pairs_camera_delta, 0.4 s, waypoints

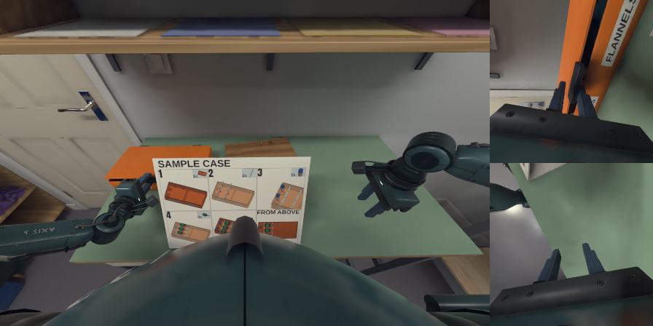R 345 119 462, 0 67 74, 9 -74 67, 42. L -351 60 593, -2 -50 86, -2 86 50, 23. Base. Head 0 48. Camera 577, 0 -67 -74

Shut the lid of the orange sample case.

R: position x=+0 y=+1 z=+0 | L: position x=+1 y=+8 z=+6 rotation rx=+1.4 ry=+0.2 rz=+0.2 grip=-1 | base forward=+0 left=+0 turn_left=+0.0 | head pan=+0.1 tilt=+0.0
